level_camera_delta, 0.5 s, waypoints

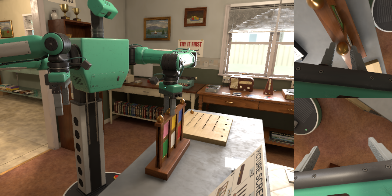R -289 207 672, 0 100 0, 20 0 -98, 110. L 100 275 836, 0 100 0, -46 0 89, 34. Base. Camera 527, 0 25 97, 100 -1 0

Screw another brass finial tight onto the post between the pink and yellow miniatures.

R501500500 L500499499500371500500 B500501500
